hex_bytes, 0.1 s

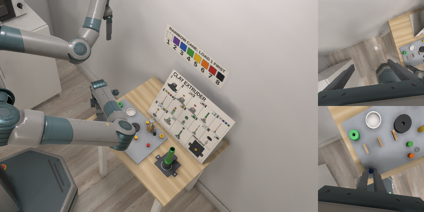R -132 1408 894, 0 100 0, 21 0 -98, 17. L -152 1124 1271, 0 100 0, 52 0 -85, 128. Base. Camera 1434, 11 81 58, 99 -13 0

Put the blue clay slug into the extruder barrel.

8018077C0800800800E39800800800800800800000800800800
